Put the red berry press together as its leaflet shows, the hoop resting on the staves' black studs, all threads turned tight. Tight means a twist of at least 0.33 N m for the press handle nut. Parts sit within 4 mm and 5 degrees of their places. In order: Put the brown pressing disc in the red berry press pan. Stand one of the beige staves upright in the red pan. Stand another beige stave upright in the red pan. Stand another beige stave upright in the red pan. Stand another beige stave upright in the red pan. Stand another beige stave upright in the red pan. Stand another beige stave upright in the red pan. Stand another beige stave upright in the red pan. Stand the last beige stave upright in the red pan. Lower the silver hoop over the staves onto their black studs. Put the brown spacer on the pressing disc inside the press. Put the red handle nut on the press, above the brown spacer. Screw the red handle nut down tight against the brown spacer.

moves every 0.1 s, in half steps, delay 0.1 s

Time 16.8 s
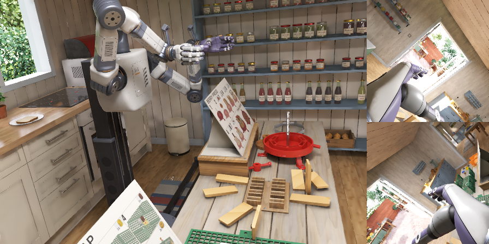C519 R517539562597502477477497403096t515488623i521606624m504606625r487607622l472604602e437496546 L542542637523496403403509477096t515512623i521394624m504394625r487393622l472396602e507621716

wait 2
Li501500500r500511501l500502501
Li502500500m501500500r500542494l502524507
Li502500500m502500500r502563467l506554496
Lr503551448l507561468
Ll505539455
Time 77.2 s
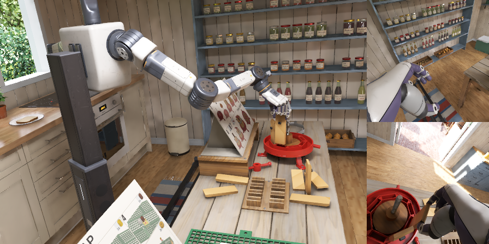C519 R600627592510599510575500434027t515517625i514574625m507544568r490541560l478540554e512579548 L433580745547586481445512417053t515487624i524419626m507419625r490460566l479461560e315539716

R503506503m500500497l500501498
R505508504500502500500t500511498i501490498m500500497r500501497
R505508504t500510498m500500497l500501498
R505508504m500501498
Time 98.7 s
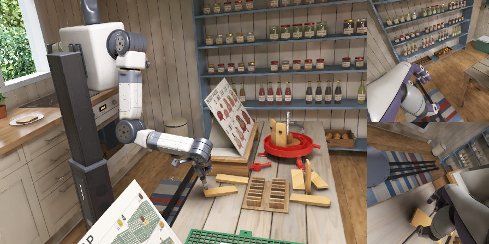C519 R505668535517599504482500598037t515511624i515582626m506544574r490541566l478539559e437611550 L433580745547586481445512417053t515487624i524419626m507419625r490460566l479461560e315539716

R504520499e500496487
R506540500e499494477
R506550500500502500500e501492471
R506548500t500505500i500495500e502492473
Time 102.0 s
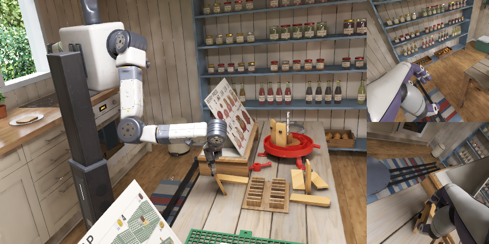C519 R514653536503600501484500599027t515517625i515574625m506544567r490541561l479540554e443604531 L433580746547586481445512417053t515487624i524419626m507419625r490460566l479461560e315539716

hold
R506456500499504504500e500482468
R512410502498506506500e502462434
R512388502499508504500e499446416
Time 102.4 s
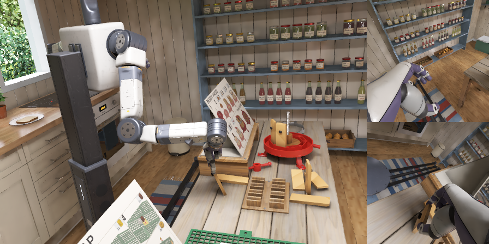C519 R514650536502600500485500599027t515517625i515574625m506544567r490541561l479540554e443603529 L433580745547586481445512417053t515487624i524419626m507419625r490460566l479461560e315539716

R506388502501512504500e496436413
R502386501501514503500e497442430
R502384501502514501500e504460455
R502386501502514501500
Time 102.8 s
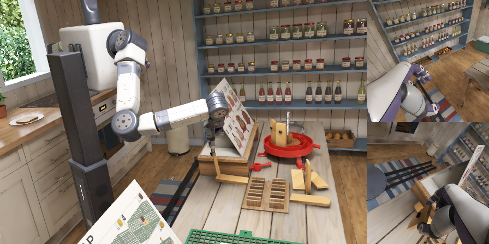C519 R516627536500600499492501600027t515517625i515574625m506544567r490541561l479540554e443591512 L433580745547586481445512417053t515487624i524419626m507419625r490460566l479461560e315539716

R504388501500514500500
R513392500500514500500
R525398500500514500500
R542412501501514503500
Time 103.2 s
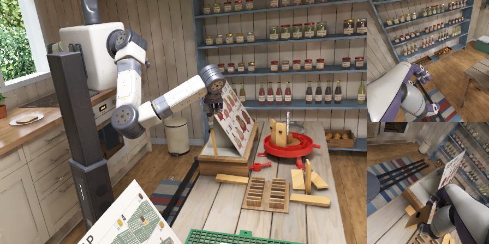C519 R517606537500600500501500600027t515517625i515574625m506544567r490541561l479540554e447586507 L433580745547586481445512417053t515487624i524419626m507419625r490460566l479461560e315539716

R561428500502514501500
R582448501500514500500t499506499r500500499
R596464503500512500500
R604482504500510500500
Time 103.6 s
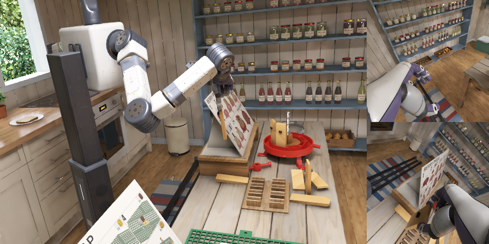C519 R529587537500600500513500599027t515517625i515574625m506544567r490541560l479540554e461580504 L433580745547586481445512417053t515487624i524419626m507419625r490460566l479461560e315539716

R610494503500510500500
R616498503499510497500
R616500505499512497500
R612502512499514497500
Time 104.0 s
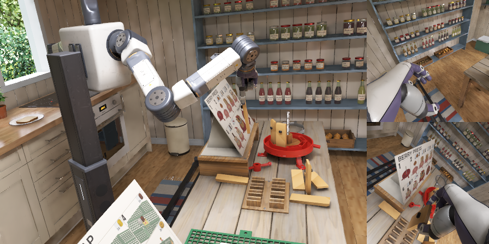C519 R552585538499600500520500598027t514517624i515574625m506544567r490541560l479540554e480572504 L433580745547586481445512417053t515487624i524419626m507419625r490460566l479461560e315539716

R612502519499514497500
R610500529501518498500
R605500540501522498500
R596502554499528497500e557438518
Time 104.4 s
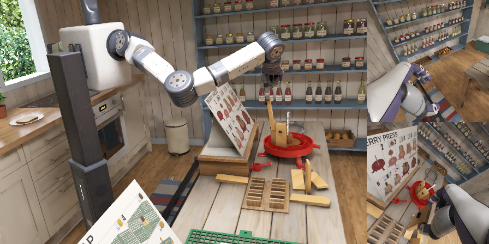C519 R575585542499600501531500595027t514517624i515574625m506544567r490541560l479540554e496561508 L433580745547586481445512417053t515487624i524419626m507419625r490460566l479461560e315540716

R588502561499530497500
R568502564501530498500
R553500563501528498500
R543502562501526498500
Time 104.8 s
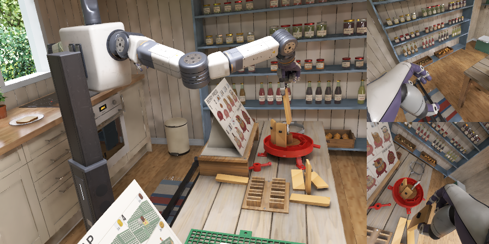C519 R593585553499600500549501587027t514517624i515574625m506544567r490541560l479540554e507547512 L433580745547586481445512417053t515487624i524419626m507419625r490460566l479461560e315540716

R538502565501528498500e522480522
R534504572501530498500e525522535
R530504583501532498500e525546546
R527502593501536498500e528542551
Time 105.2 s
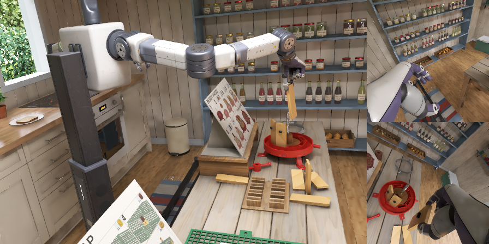C519 R601585566499600500566501575027t514517624i515574625m506544567r490541560l479540554e512544517 L433580745547586481445512417053t515487624i524419626m507419625r490460566l479461560e315539716

R522500597500538500500t502506499
R517500600500540500500
R514500601501540498500
R512500600501540498500
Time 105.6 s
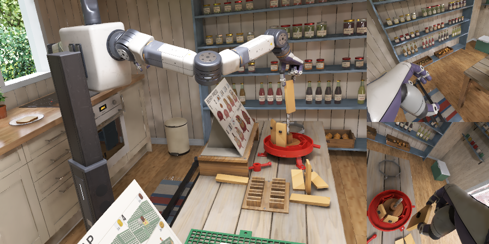C519 R606585586499600500584501555027t515517624i515574625m506544567r490541560l479540554e519552529 L433580745547586481445512417053t515487624i524419626m507419625r490460566l479461560e315540716

R513502597498540499500
R513510597498540499500
R513524592500538500500
R509540578500532500500t499506500
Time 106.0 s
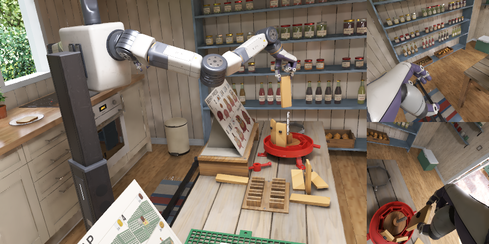C519 R609586607500600500596500528027t516517624i515574625m506544567r490541560l479540554e524558548 L433580745547586481445512417053t515487624i524419626m507419625r490460566l479461560e315540716

R508558561501526498500
R505578544501520498500
R504590528500512500500
R501596515500506500500
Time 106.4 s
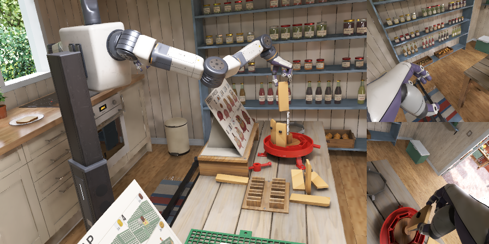C519 R610595620500600501599500510027t515517625i515574625m506544567r490541560l479540554e525563562 L433580746547586481445512417053t515487624i524419626m507419625r490460566l479461560e315540716

R501594504
R500586500
R500572500
R500554500
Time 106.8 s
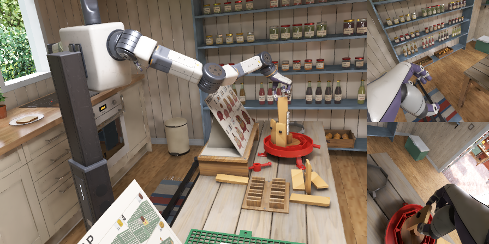C519 R611617623500600501600500506027t515517625i515574625m506544567r490541560l479540554e522569567 L433580745547586481445512417053t515487624i524419626m507419625r490460566l479461560e315539716

R498538499
R500524500
R500514500
hold
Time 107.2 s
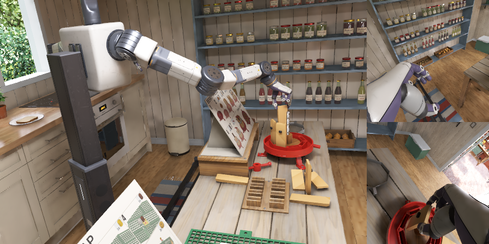C519 R611626623500600501600500506027t515517625i515574625m506544567r490541560l479540554e521572569 L433580745547586481445512417053t515487624i524419626m507419625r490460566l479461560e315539716

hold
hold
R501500498504500499500
R501500496508500501500
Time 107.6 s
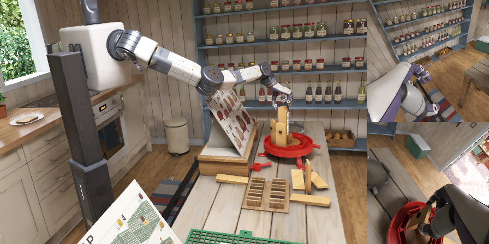C519 R611627623500600501600500506027t515517625i515574625m506544567r490541560l479540554e521572569 L433580745547586481445512417053t515487624i524419626m507419625r490460566l479461560e315539716

R502500494512498502500
R501500496515498500500
R501500496515500500500
R503500497513500500500
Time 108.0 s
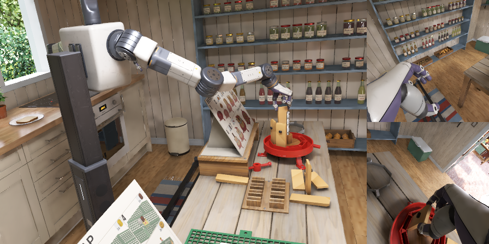C519 R611627622499600509600500507027t515517625i515574625m506544567r490541560l479540554e520573566 L433580745547586481445512417053t515487624i524419626m507419625r490460566l479461560e315539716

hold
hold
hold
R499500502t501510498i501491499m500500499r500501499l500500499
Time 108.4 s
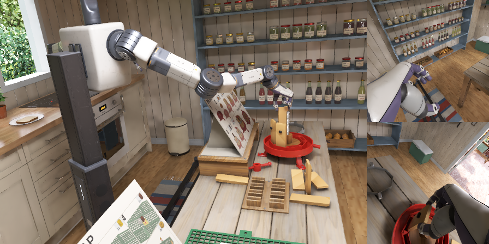C519 R611627622499599514600500507027t515517625i515574625m506544567r490541560l479540554e520574564 L433580745547586481445512417053t515487624i524419626m507419625r490460566l479461560e315539716

R498502506i501490499m500501498r500501498l500501498
R498506508t501511498m500500497r500501497
R498508508i501489498m500500497l500501498
R500508506m500500498
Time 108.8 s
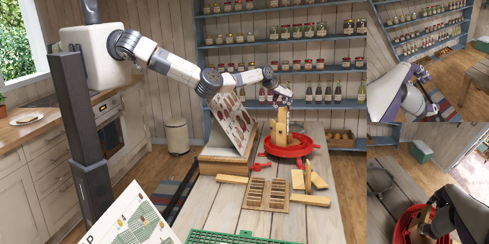C519 R611627623499599514600500507026t515518624i515574626m506545565r490542558l478541553e520574565 L433580745547586481445512417053t515487624i524419626m507419625r490460566l479461560e315539716

R501508503r499501499
R500510500
R499510497
R499510497
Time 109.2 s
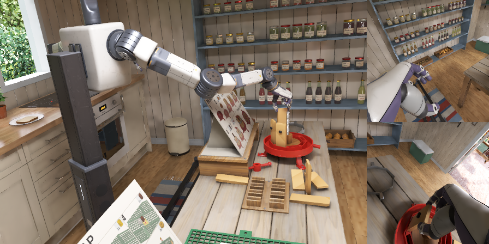C519 R611629624499599514600500507026t515518624i514574625m506545563r490543557l478542551e519574566 L433580745547586481445512417053t515487624i524419626m507419625r490460566l479461560e315539716

R501508498
R501508498
R501510498
R498510499
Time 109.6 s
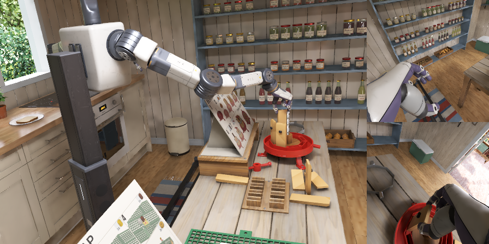C519 R611631623499599514600499507026t515518624i514574625m506545563r489543556l478542551e519575567 L433580745547586481445512417053t515487624i524419626m507419625r490460566l479461560e315539716

R500510500
R500508500
hold
hold
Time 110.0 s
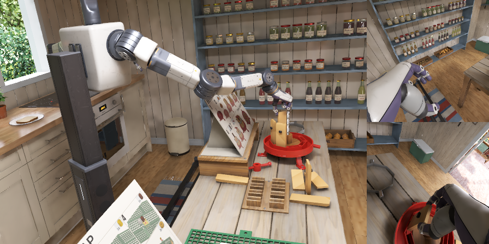C519 R611633623500599514600499507026t515518624i514574625m506545563r489543556l478542551e519575567 L433580745547586481445512417053t515487624i524419626m507419625r490460566l479461560e315539716

hold
R500508500
R500516500t501507499i501492499
R500514500t500503500i500497500
R500506500t500499500i500501500
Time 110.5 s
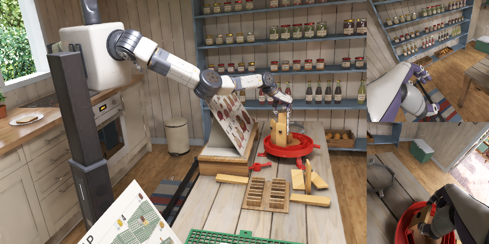C519 R611635623499599514600500507026t515518624i514574625m506545563r489543556l478542551e519576568 L433580745547586481445512417053t515487624i524419626m507419625r490460566l479461560e315539716

Rt500497500i500503500
Ri500503500
hold
R500496500m500500502r500499501l500499501
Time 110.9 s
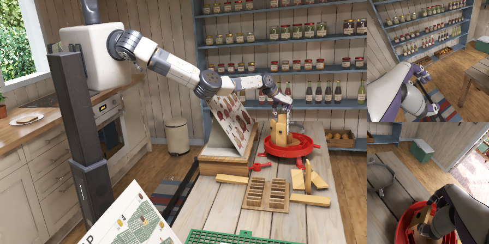C519 R611636623499599514600500507031t515515624i514577626m506545563r489543556l478542551e519576568 L433580745547586481445512417053t515487624i524419626m507419625r490460566l479461560e315539716

R500478500m500499505r500498504l500500503e506490487
R500458500t500496500i500505500m500500506r500499504l501498505
R500438500500496500500m500500506r500499503l501499503
R499434496500492500500t500497500m500500506r501498504l501498504
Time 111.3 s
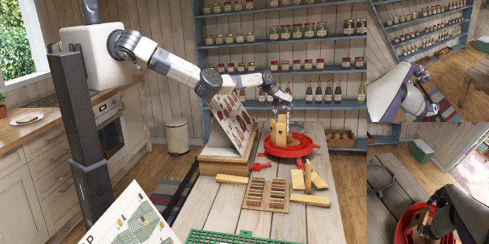C519 R611632623500599514600499507032t515514624i514579626m506544568r490541560l478541554e519574566 L433580746547586481445512417053t515487624i524419626m507419625r490460566l479461560e315539716

R501440465497486495500i501501500
R500458429496480492500r500499503
R498488401495478490500m500500501r500500502l500500502
R499512391497478489500
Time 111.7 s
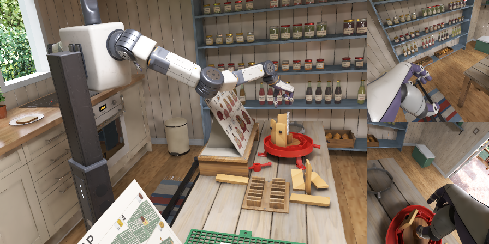C519 R611621619501599513599497514037t515511624i515582626m506544573r490539563l479539558e520571556 L433580746547586481445512417053t515487624i524419626m507419625r490460566l479461560e315539716

R498528388497478489500r500501501
R500528389498478487500r500501501
R496530392500478487500
R495530391499478489500
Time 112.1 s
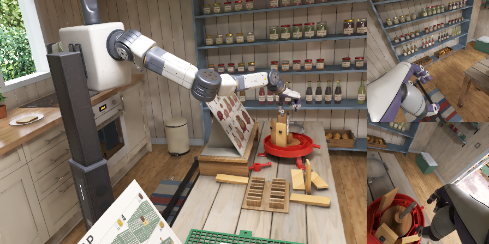C519 R611624593508599511594489532037t515511624i515582626m506544574r490540565l478539559e515568536 L433580745547586481445512417053t515487624i524419626m507419625r490460566l479461560e315539716

R488532391499478489500
R478534392499476489500
R463536398497474489500
R449538408497472489500
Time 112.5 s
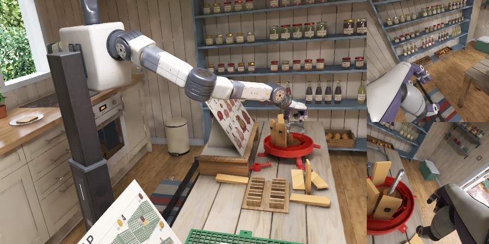C519 R609631570515598512586481547037t515511624i515582626m506544574r490540566l478539559e509564523 L433580745547586481445512417053t515487624i524419626m507419625r490460566l479461560e315539716

R432540424497470491500
R417540438495470494500
R404538453493472496500
R397536467493474496500
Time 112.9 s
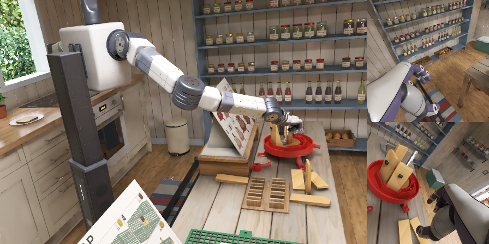C519 R596638554519597513574477564037t515511624i515582626m506544574r490540566l478539560e497568513 L433580745547586481445512417053t515487624i524419626m507419625r490460566l479461560e315539716

R392534485492476498500e428504456
R390532495492476499500e431496459
R392530504492478499500e434494464
R391530507492478499500
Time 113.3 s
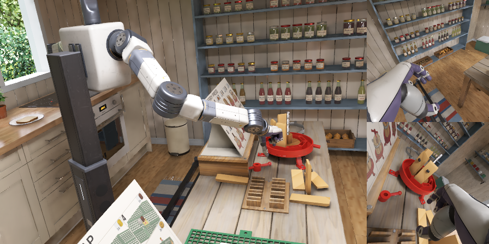C519 R574645549519598511560480577037t515511624i515582626m506544574r490540566l478539560e481569503 L433580745547586481445512417053t515487624i524419626m507419625r490460566l479461560e315539716

R391528507492478499500
R391530505492478499500
R393540506494478500500
R404550505494478498500e440516498
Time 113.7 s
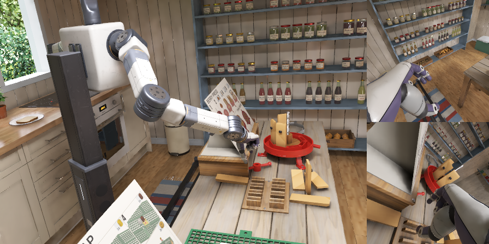C519 R551651550519598508547484587037t515511624i515582626m506544574r490540566l478539560e467569498 L433580745547586481445512417053t515487624i524419626m507419625r490460566l479461560e315539716

R434568504495480496500e461538517
R466582502497482497500e480560536
R489578503501486498500e495562542
R497564501
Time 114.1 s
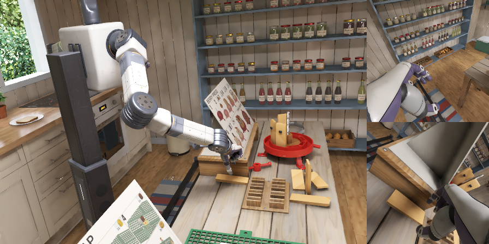C519 R536665551520598507534487593037t515511624i515582626m506544574r490540566l478539560e457577501 L433580745547586481445512417053t515487624i524419626m507419625r490460566l479461560e315539716

R500550500500496500500
R500542500
R500526500
hold
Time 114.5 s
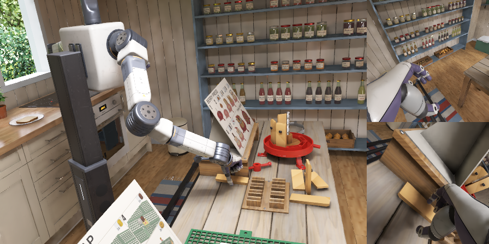C519 R536675551520598508530486594037t515511624i515582626m506544574r490540566l478539560e458585508 L433580745547586481445512417053t515487624i524419626m507419625r490460566l479461560e315539716

hold
hold
hold
R501502498500502500500
hold
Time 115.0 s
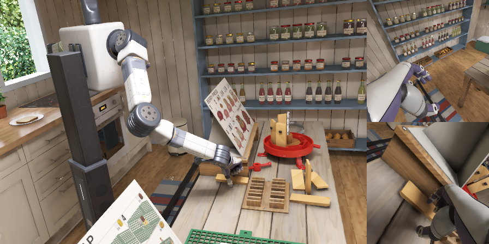C519 R536678551520598508530486594037t515511624i515582626m506544574r490540566l478539560e458586508 L433580745547586481445512417053t515487624i524419626m507419625r490460566l479461560e315539716

R501502498
R499500497
R496502492
R492502487
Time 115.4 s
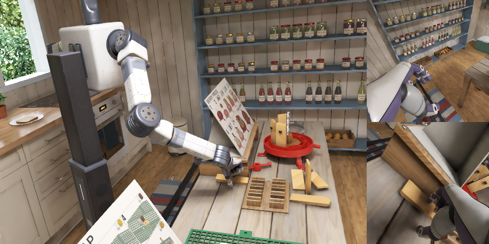C519 R536678550520598508531486594037t515511624i515582626m506544574r490540566l478539560e458586509 L433580745547586481445512417053t515487624i524419626m507419625r490460566l479461560e315539716

R490502480
R489500475
R488502473
R488502473
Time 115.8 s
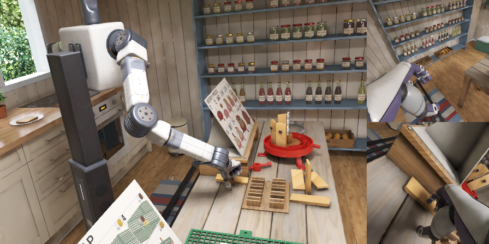C519 R534678546520598508531486594037t515511624i515582626m506544574r490540566l478539560e456586508 L433580745547586481445512417053t515487624i524419626m507419625r490460566l479461560e315539716

R487504475
R490504480
R492502485
R495500490
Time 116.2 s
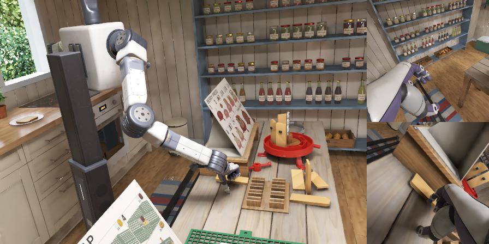C519 R531679541520598508531486594037t515511624i515582626m506544574r490540566l478539560e453586508 L433580745547586481445512417053t515487624i524419626m507419625r490460566l479461560e315539716

R497500495
hold
hold
hold
R504496508
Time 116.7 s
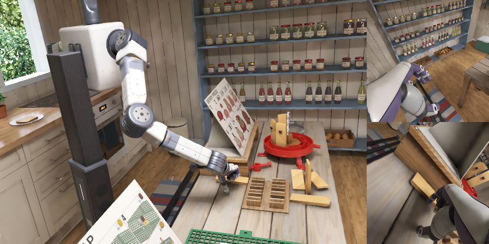C519 R531679540520598508531486594037t515511624i515582626m506544574r490540566l478539560e453586508 L433580745547586481445512417053t515487624i524419626m507419625r490460566l479461560e315539716

R509492518
R517492533
R522494543
R523500541501500498500
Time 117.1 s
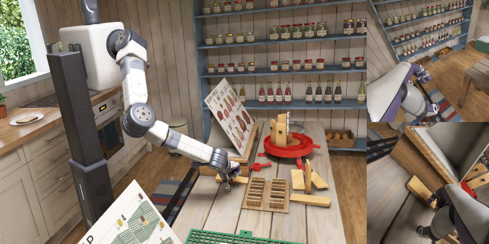C519 R533678545520598508531486594037t515511624i515582626m506544574r490540566l478539560e454586508 L433580745547586481445512417053t515487624i524419626m507419625r490460566l479461560e315539716

R517506533
R509510518
R503512505
hold
